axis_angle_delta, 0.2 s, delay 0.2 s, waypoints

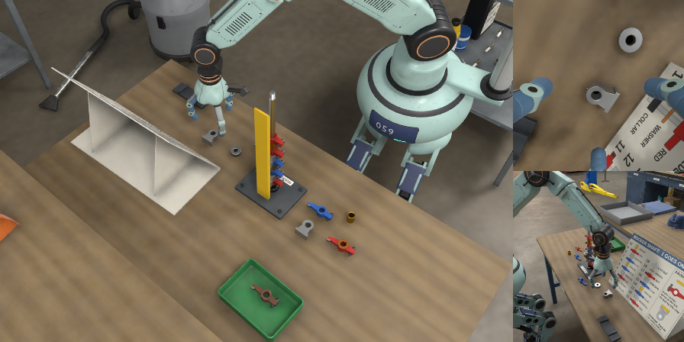R 315 -427 91, 2 1 -100, 99 -13 2, 98, tips 0 -57 147, 49 28 147, -49 28 147. Base. Camera 1076 217 1171, -49 -33 -80, -53 85 -2

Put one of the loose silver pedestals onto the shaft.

position: 0.1 -1.4 -3.8; rotation: -0.71 0.69 -0.16 1.0; gripper: 9.8; index: 0.0 0.0 0.0; middle: 0.0 0.0 0.0
base: 0.0 0.0 0.0
